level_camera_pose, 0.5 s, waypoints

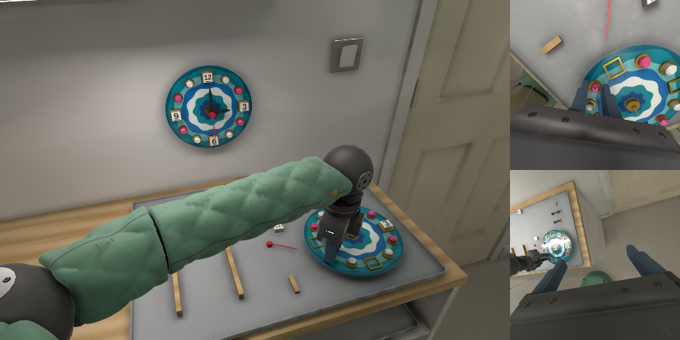R 539 232 586, -26 93 28, 94 17 30, 110. L 153 536 476, -1 100 0, 47 0 88, 24. Camera 583, -1 57 82, 100 2 0
R635558396474593528594517530110 L538634369499600500547500588024

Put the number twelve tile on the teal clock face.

L538632369499600500547500588024
